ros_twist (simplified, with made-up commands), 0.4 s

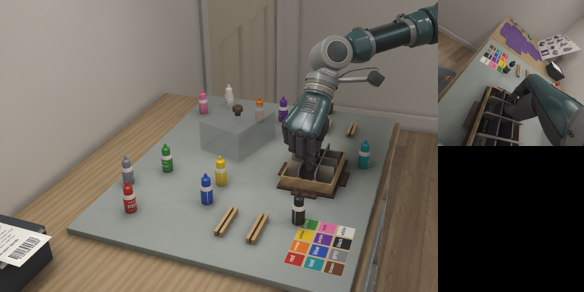R 427 -176 61, 1 7 -100, 16 98 7, 0, tips 15 34 125, 16 52 126, 7 45 63, -10 43 56, -22 42 51. Base. Camera 222 691 596, 37 -79 -48, -92 -40 -5

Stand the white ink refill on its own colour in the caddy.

twist: {linear: {x: -0.001, y: 0.002, z: 0.044}, angular: {x: 0.00, y: 0.00, z: 0.00}}
gripper: {position: 0.018}
thumb: {thumb_x: -0.001, thumb_y: -0.015, thumb_z: -0.001}
index: {index_x: -0.002, index_y: 0.023, index_z: -0.003}
middle: {middle_x: 0.000, middle_y: -0.001, middle_z: 0.013}
ring: {ring_x: 0.000, ring_y: -0.006, ring_z: 0.014}
little: {little_x: 0.002, little_y: -0.003, little_z: 0.009}
cmd_vel: {linear: {x: 0.000, y: 0.000}, angular: {z: 0.000}}
